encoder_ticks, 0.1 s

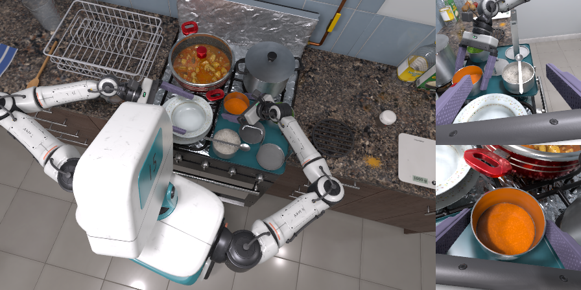R joints 79 37 -87 85 -76 45 -32, 581 -29 76, 24 67 -71, 94 -34 0, 128. L joints 107 80 -106 131 -43 32 -50, 389 95 238, 24 -88 -41, -97 -26 0, 128. Torso joints 406. Base. Camera 8 -163 1093, 35 12 -93, 41 -91 4
2947,2466,1055,3014,1179,2556,1687,128,3264,2955,838,3539,1557,2414,1480,128,406,0,0,2048

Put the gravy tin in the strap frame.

2947,2466,1054,3014,1178,2556,1688,88,3264,2955,838,3539,1557,2415,1480,128,406,0,0,2048
